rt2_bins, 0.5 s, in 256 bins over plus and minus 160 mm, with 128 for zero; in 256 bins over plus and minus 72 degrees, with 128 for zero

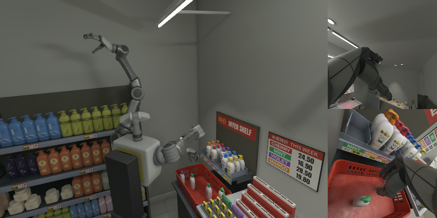R 658 -143 924, -4 -11 -99, 34 -94 9, 35, tips 14 25 134, 26 76 135, 7 76 135, -11 44 71. L 61 359 2042, -63 76 -17, 57 29 -77, 104, tips 9 10 133, 25 -112 135, 6 -113 135, -11 -113 131. Base. Camera -729 -760 1855, 81 54 -25, 54 -84 -7

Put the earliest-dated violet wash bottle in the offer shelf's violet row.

0 111 196 63 125 137 127 170 128 128 128 128 128 128 128 128 128 128 128 128 128 129 128 128 128 128 0 128 128 128 128 128 128 128 128 128 128 128 128 128 128 128
